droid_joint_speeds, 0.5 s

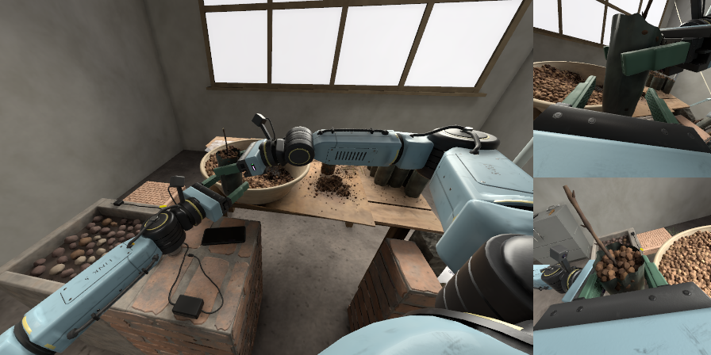R joints 88 72 -91 119 72 -19 16, 516 -207 258, 70 63 -35, 67 -74 1, 61. L joints 57 6 -72 79 -27 5 82, 504 -217 207, 32 -94 11, -95 -33 0, 88. Torso joints 146. Camera 94 -51 498, 69 -48 -54, -57 -82 0

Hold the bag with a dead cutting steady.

[0.00, 0.00, 0.00, 0.00, 0.00, 0.00, 0.00, 0.50, 0.00, -0.06, 0.01, -0.07, 0.00, 0.02, -0.02, 0.20, 0.000]
